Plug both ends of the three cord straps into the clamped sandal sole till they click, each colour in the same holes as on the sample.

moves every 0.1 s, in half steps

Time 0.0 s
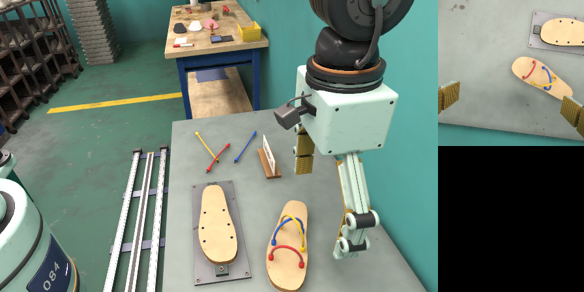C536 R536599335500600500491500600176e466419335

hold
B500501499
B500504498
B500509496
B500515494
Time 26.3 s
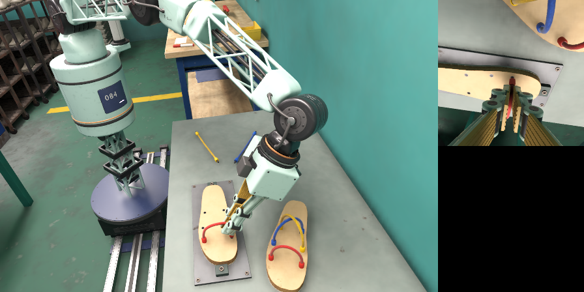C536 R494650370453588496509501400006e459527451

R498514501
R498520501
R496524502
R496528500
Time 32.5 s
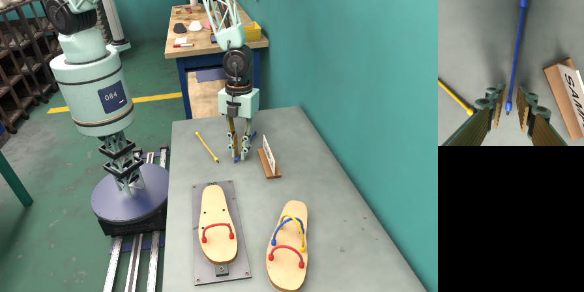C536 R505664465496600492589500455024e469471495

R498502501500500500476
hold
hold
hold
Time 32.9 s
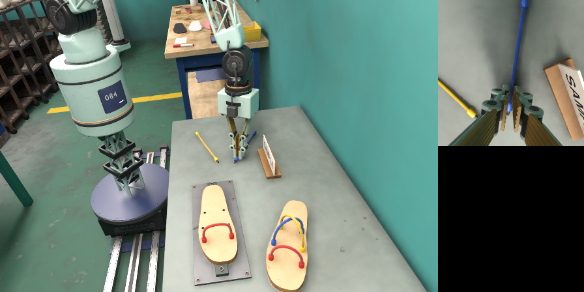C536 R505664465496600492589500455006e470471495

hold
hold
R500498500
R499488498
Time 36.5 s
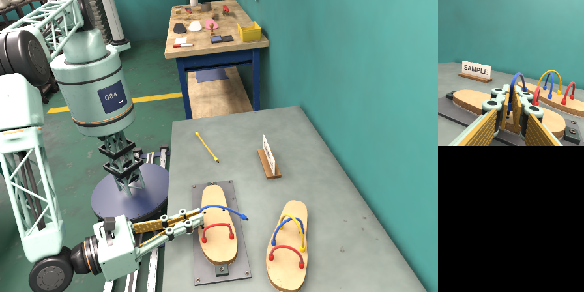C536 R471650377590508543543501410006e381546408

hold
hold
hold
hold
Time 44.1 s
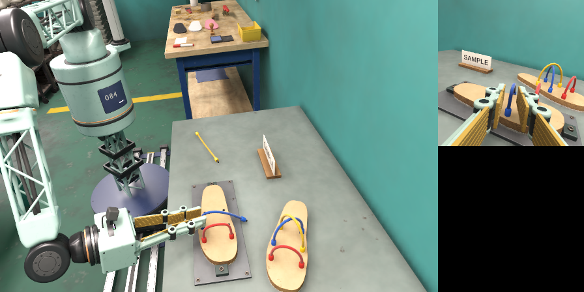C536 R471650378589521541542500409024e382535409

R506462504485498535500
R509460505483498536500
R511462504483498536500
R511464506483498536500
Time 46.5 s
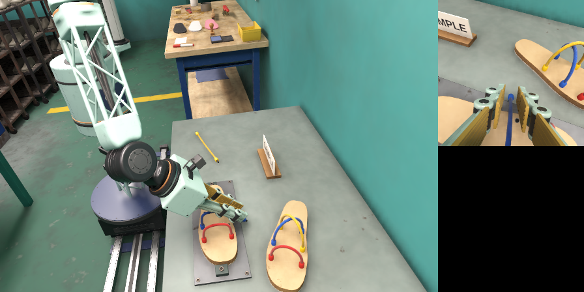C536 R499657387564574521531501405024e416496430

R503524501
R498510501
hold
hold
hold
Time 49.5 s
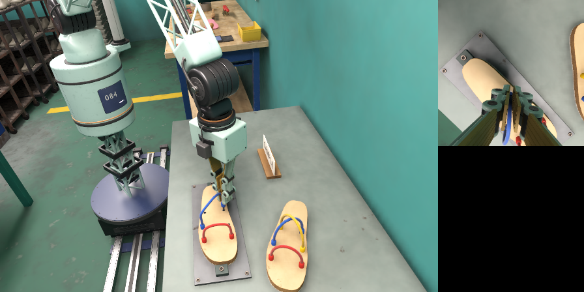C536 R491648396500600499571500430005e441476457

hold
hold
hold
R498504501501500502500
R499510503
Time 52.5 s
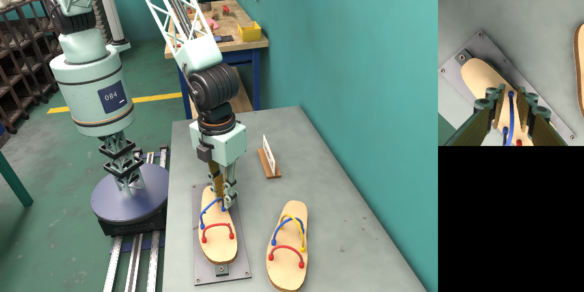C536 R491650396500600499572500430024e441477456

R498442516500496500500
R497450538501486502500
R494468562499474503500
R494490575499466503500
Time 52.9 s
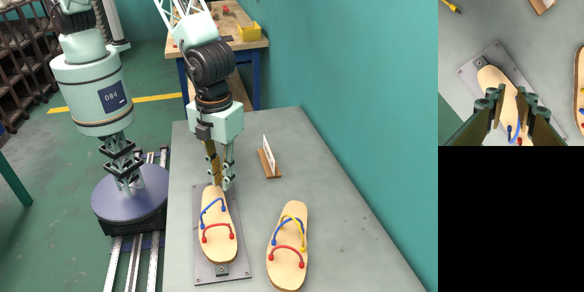C536 R490641406500600498581499441024e440466463

R492498580499462503500
R492504580499462503500
R491504583499460503500
R492502580499462503500
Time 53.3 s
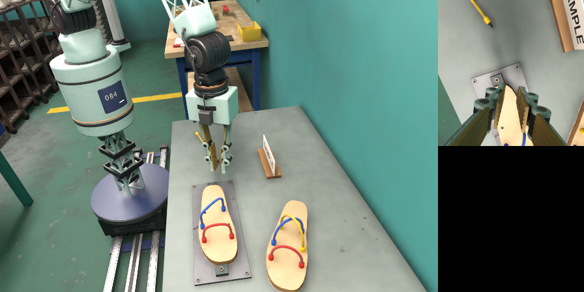C536 R488641423500600495594499467024e442459472

R492502580502462504500
R492506580502462504500
R492510580501462502500
R491518578501462502500
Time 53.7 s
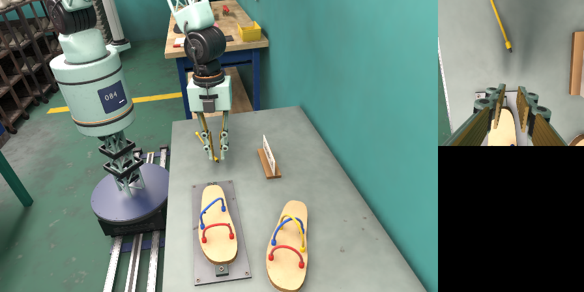C536 R486643441500600493600500495024e445453481

R492526576501462502500
R490534572500462500500
R491538569500462500500
R493536558500462500500
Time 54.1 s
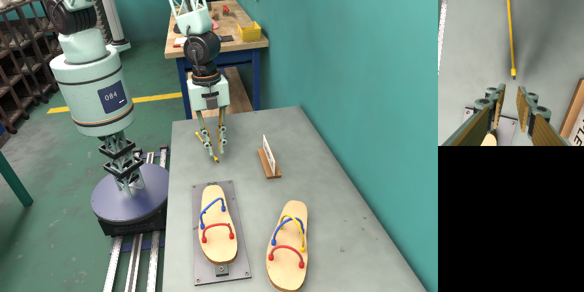C536 R485649454502600492598500520024e451454487

R494534546500466500500
R494526531500476500500
R495516519500484500500
R498506510
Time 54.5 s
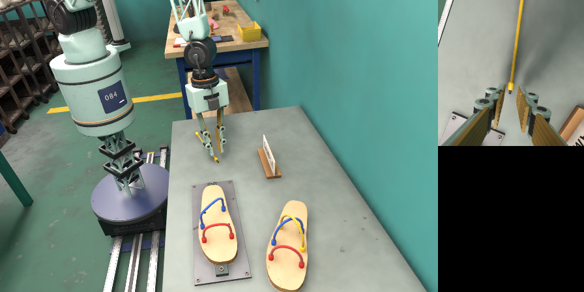C536 R484654462504600491592500540024e454457488

R498502505
hold
hold
R494508507
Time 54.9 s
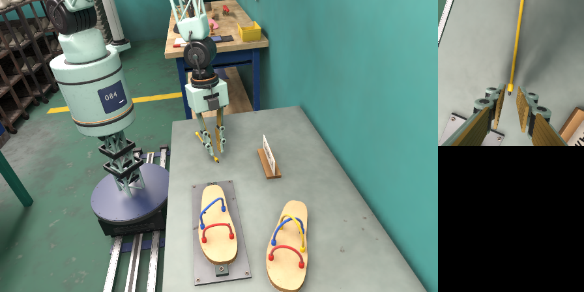C536 R484655462504600492592500540024e454457488

R491518515
R491524519500498500500
R491526519
R490526517
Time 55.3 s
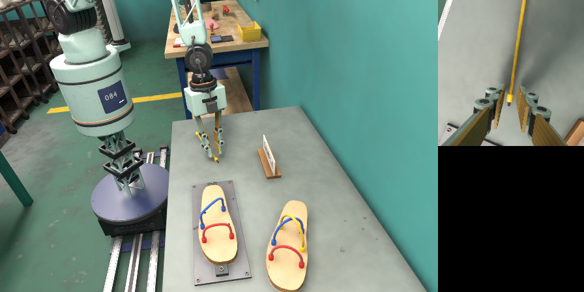C536 R481660466503600492591500541024e457460488

R493526514
R495522509500500500500
R495516504
R498510501
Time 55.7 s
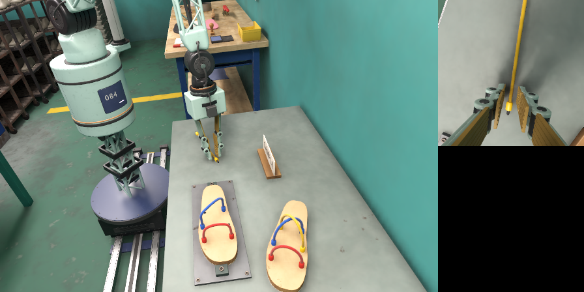C536 R481664468503600493591500541024e459463487

hold
hold
R500500500500500500476
hold
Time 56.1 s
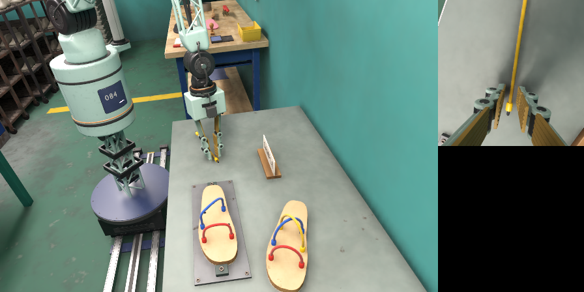C536 R481664468503600493591500541019e460464487

hold
hold
hold
R500498500
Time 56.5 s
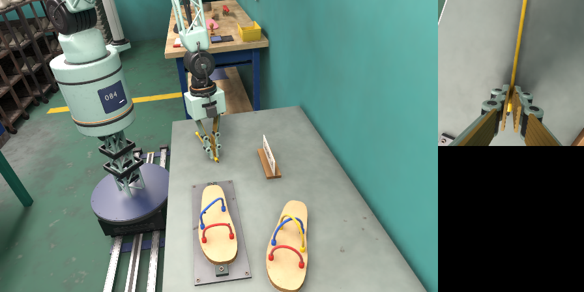C536 R481664468503600493591500541006e460464487

R499492498
R499486498500502500500
R498482496500504500500
R499482498501506502500
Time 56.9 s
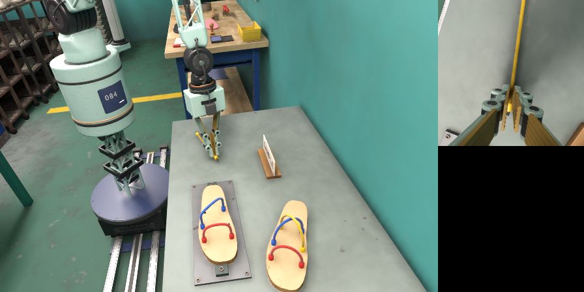C536 R480661467503600492592500539006e458461488

R497480499503510503500
R503476497505512502500
R499476498507514501500
R500468496507520501500
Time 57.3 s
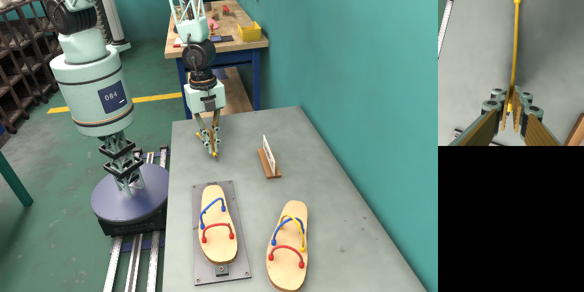C536 R480656466501600495595500530006e456458489

R499458494510528502500
R502452490512532501500
R501450487514534502500
R500450480516536502500
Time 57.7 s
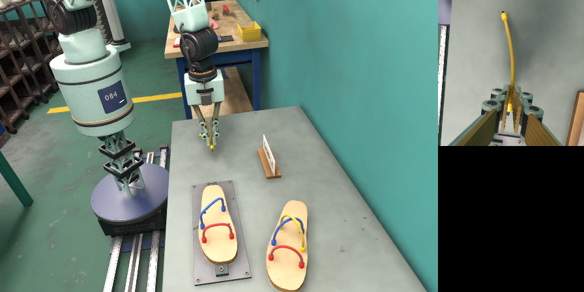C536 R481647465500600502600500510006e449451488

R498452475517536499500
R497456469516534497500
R497460464516534497500
R497462458518534496500
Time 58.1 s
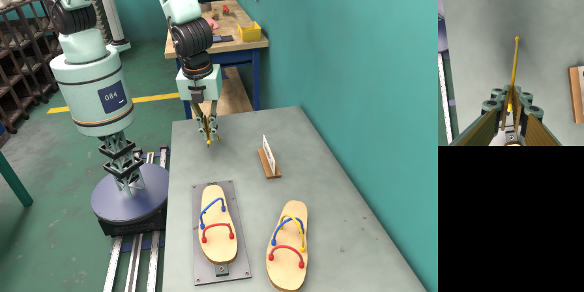C536 R480637458502599513599500483006e440447483

R493468455518534496500
R493474450519534494500
R495480448518532492500
R494486446519532489500
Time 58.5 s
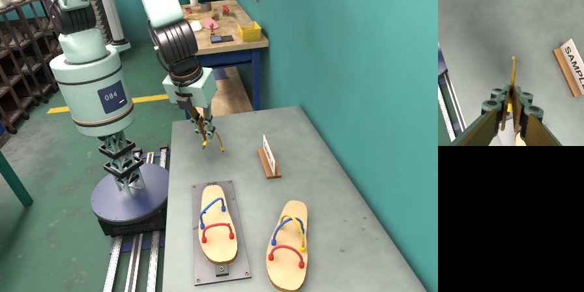C536 R479630447512596526590501457006e431448473

R494490446519532487500
R493494444518532486500
R490498443518532486500
R490502443517530484500
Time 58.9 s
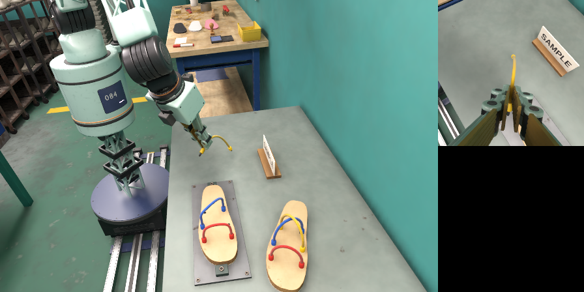C536 R477629435527590534578501437006e421452460

R491502445518530481500
R491502445517530479500
R491504445517528479500
R490504448516528478500
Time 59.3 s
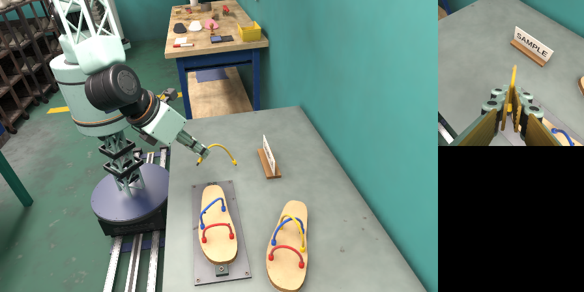C536 R476630423546580538563501422006e410460448

R490506448516528476500
R490506448515526474500
R492506447516526471500
R492508447516526471500
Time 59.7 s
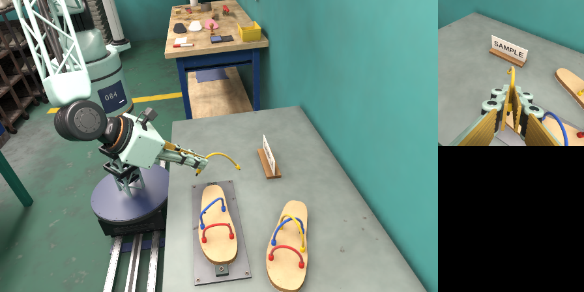C536 R474630413564568536549500413006e399470436

R490512448513524470500
R492516451510524469500
R492518453511524467500
R492522453512522467500
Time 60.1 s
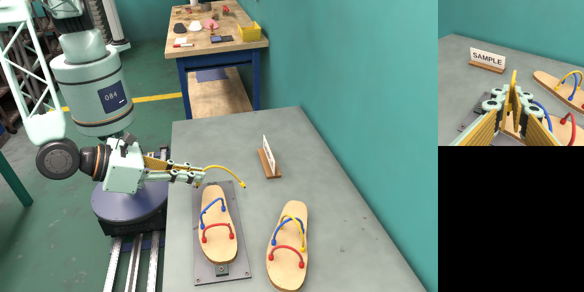C536 R472634400584547529532500405006e389484425

R493530455509520466500
R495540463508520464500
R495548474508520464500
R497550484506520464500
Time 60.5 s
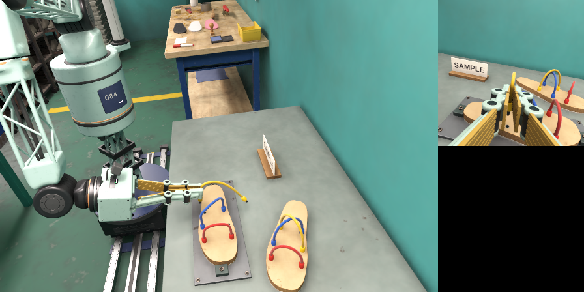C536 R471642392595523520520500402006e383507414

R498548496506516469500
R500538504505512476500
R501526506502508486500
R500512504501504493500
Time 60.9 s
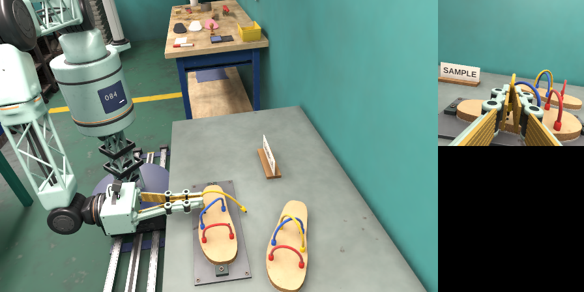C536 R470649392599508512512500401006e381527410

R501504502
hold
hold
hold
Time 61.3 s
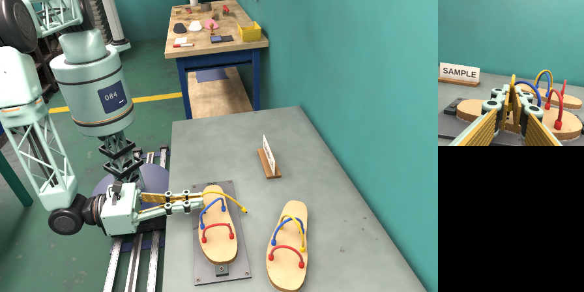C536 R471649392599508512512500401006e381528410

hold
hold
hold
hold
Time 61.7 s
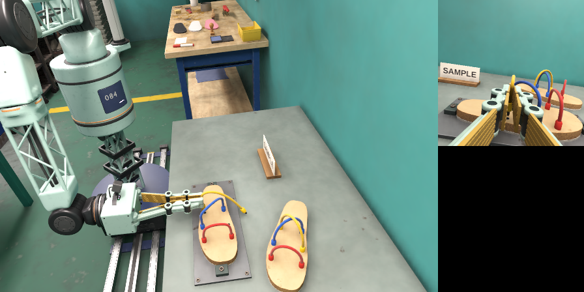C536 R471649393599508512512500401006e381528410

hold
hold
hold
hold
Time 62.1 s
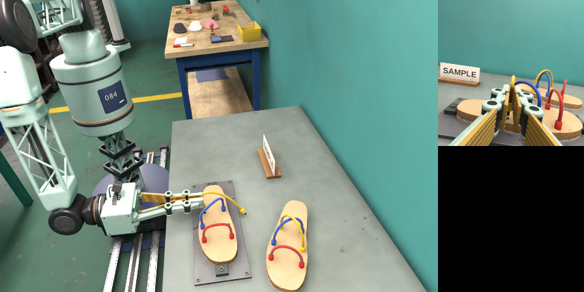C536 R471649393599508512512500401006e381528410

hold
R501506502
R503512501498500501500
R502514499
R500512500
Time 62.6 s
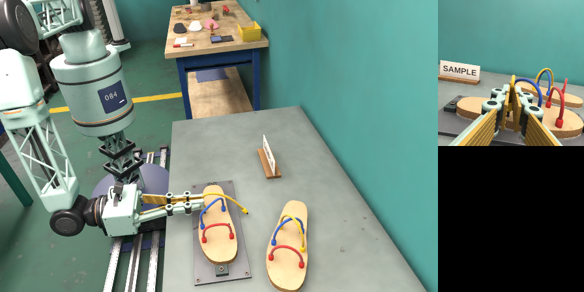C536 R471651393599508512512499401006e382529409

R500512500
R502514499
R502518499
R500522500
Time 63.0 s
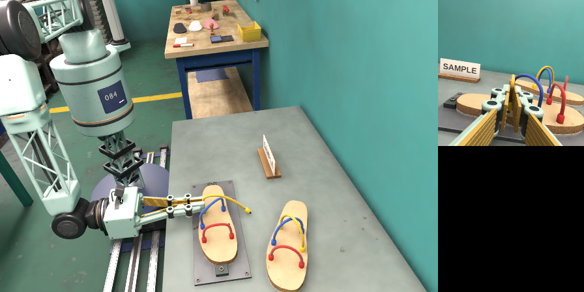C536 R471653393599507513513499401006e382532409

R500524500
R501524502
hold
hold
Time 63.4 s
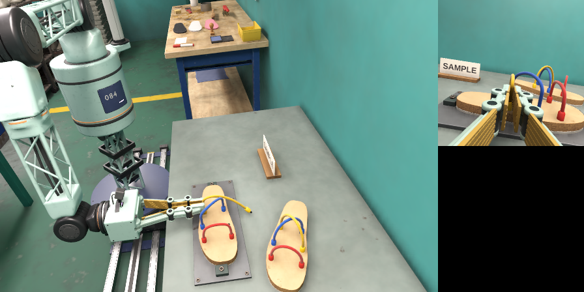C536 R471655393599505512512499401006e382535409

R501510502
R501504502
R500500500
R500498500
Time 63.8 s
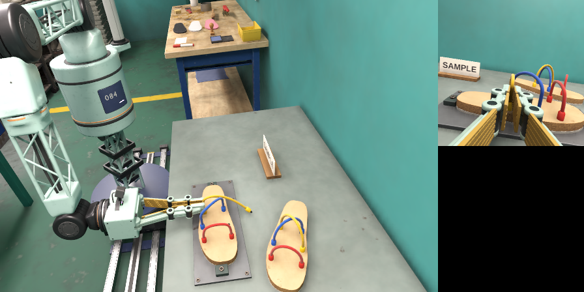C536 R471654393599508512512499401006e382533409

R500498500
hold
hold
R500500500500500500518
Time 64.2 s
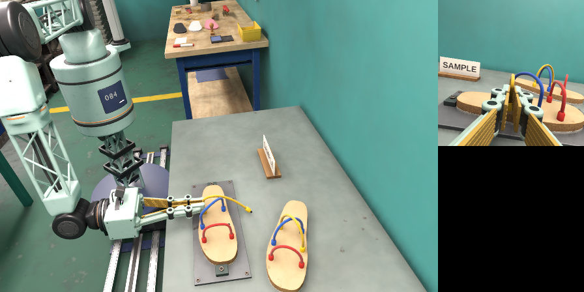C536 R471654393599508512512499401006e382532409

hold
hold
hold
hold
hold
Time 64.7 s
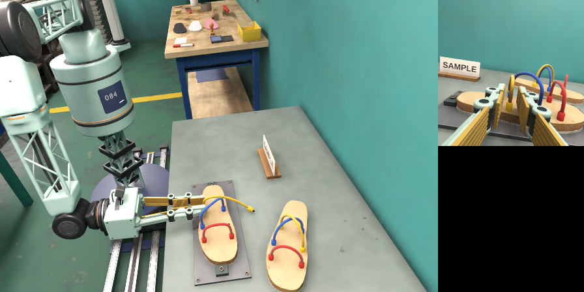C536 R471654393599508512512499401025e382532409

R500496500501500502500
R500492500501500506500
R503484501498500514500
R504474500496498526500
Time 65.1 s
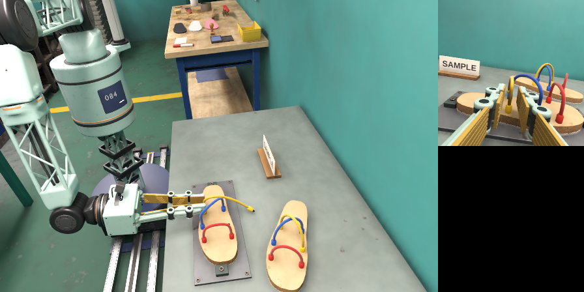C536 R471652393598515512512500401025e382527410

R505466502496498535500
R505462502497498538500
R507462501495498539500
R509462500495498539500
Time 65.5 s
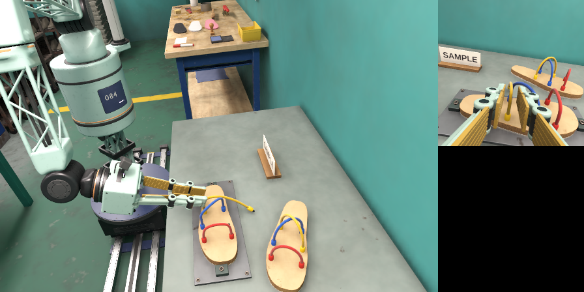C536 R472645393592537511512500401025e386501417

R512462501495498539500
R512462501495500539500
R514464502495498539500
R519466503496498541500
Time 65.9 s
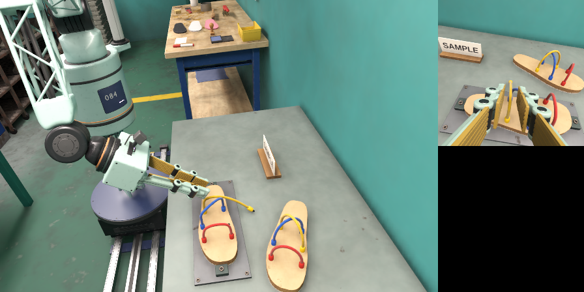C536 R475636393577563510513500401025e393478429

R525470502496500541500
R528474505494500540500
R530482504494498540500
R529490502495500537500
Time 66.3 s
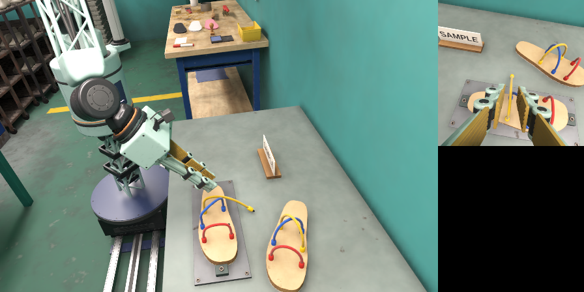C536 R481631394557582508513500401025e404463443

R524494500497500532500
R518498501497500523500
R511500500498500514500
hold
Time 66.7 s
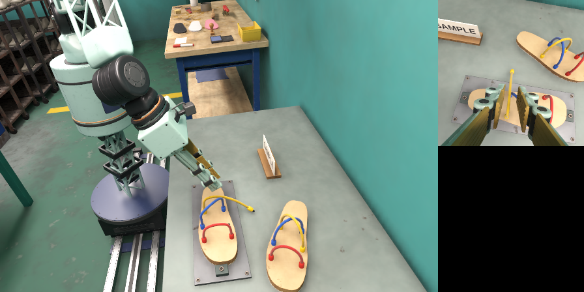C536 R484631394545589506513500401024e412460449

R501500502
hold
hold
R510512502498502501500
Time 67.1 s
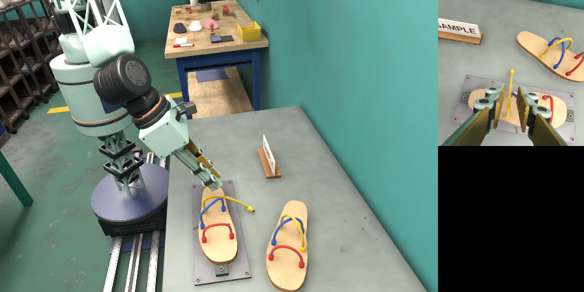C536 R484631394545589506513500401025e413459450

R523524503500504504500
R539542505500506509500
R549554507498508514500
R557562510496508517500
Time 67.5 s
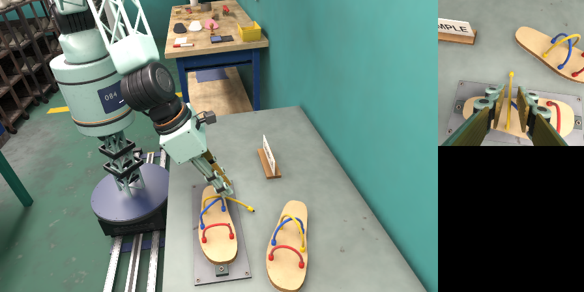C536 R493640396538592504508501400025e421465450

R559562509496506517500
R551562506496504515500
R542562506496502515500
R524558505496502511500
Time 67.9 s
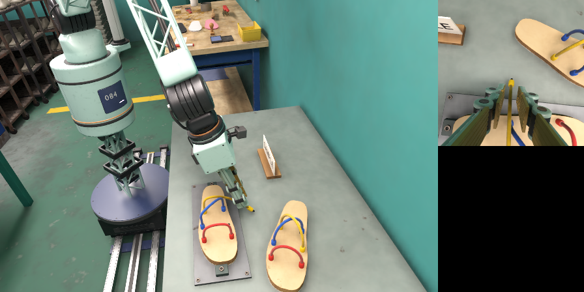C536 R503654397527596502506501400025e435477452

R505548502496502506500
R494532501
R494520501
hold
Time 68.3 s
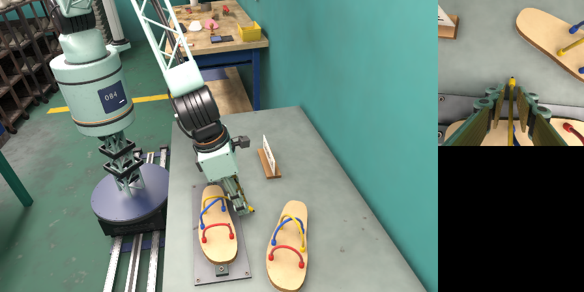C536 R502660397525597501506500400024e439482451

R498502501500500500500
hold
hold
R500500500500500500476
hold
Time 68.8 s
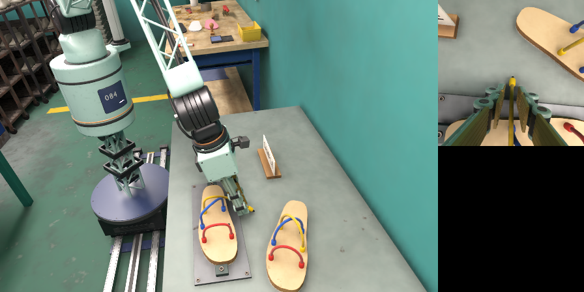C536 R502660397525597501506500400024e439483451

hold
hold
hold
hold
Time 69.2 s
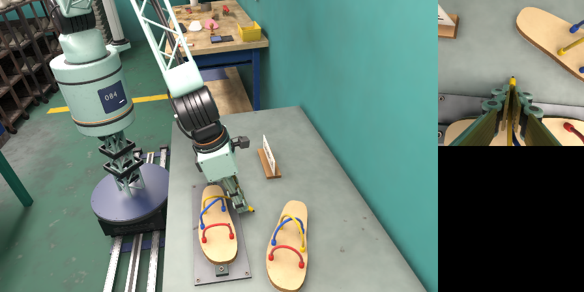C536 R502660397525597501506500400006e439483451

R500498500
R500490500501500506500
R502478499499502513500
R503462501499504522500
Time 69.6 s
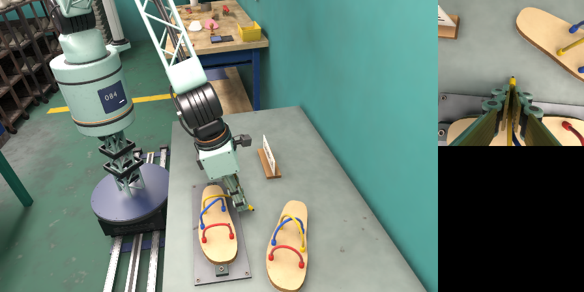C536 R502658397522598501505500400006e439481452

R504450498498506529500
R502440495499508533500
R500434491498508536500
R493432484499510538500
